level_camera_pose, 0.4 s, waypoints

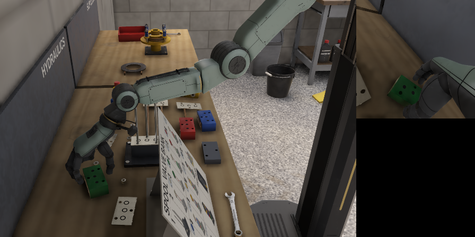R -256 685 840, 1 100 0, -91 1 -40, 72, tips 19 11 149, 30 101 150, 8 102 150, -13 48 80. Base. Camera 733, 0 50 87, 100 -1 0
R436671460501600500409501460072t500500500i500500500m500500500r500500500 B500500500

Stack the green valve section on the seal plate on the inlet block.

R436677460500600500409500460072r500500499
